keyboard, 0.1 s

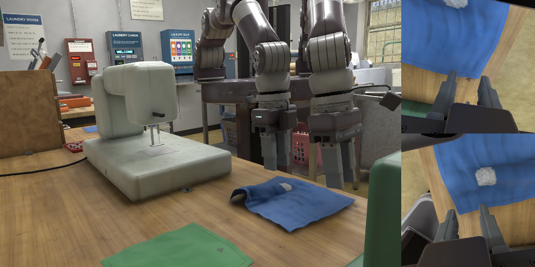R 156 203 601, 4 100 -5, -80 0 -60, 33. L 242 201 487, 9 99 -13, 79 1 61, 33. Camera 1029, -1 21 98, 100 6 0

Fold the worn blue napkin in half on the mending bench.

R> f3 s2 L> f4
